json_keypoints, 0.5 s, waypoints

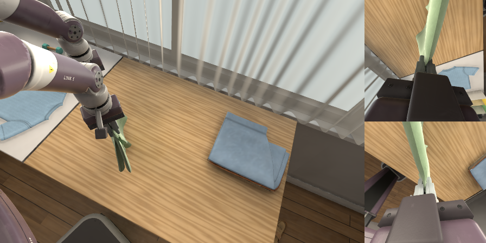R 445 16 284, 6 -3 -100, 92 -38 6, 9. L 521 199 285, 6 -2 -100, -93 37 -6, 8. Base. Camera 311 -338 847, 44 33 -83, 65 -76 5
{"right": {"points": [438.7, 19.6, 404.0, 432.1, 21.5, 283.3, 458.5, 10.5, 285.1]}, "left": {"points": [514.5, 200.9, 404.3, 508.3, 203.8, 283.7, 534.4, 193.4, 285.4]}, "base": [0.0, 0.0, 0.000]}

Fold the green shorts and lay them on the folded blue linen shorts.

{"right": {"points": [469.9, 12.9, 409.1, 481.9, 10.2, 289.1, 505.4, 6.8, 293.9]}, "left": {"points": [502.0, 206.1, 409.7, 512.8, 204.9, 289.6, 536.9, 201.5, 294.3]}, "base": [-0.2, -0.1, 0.000]}
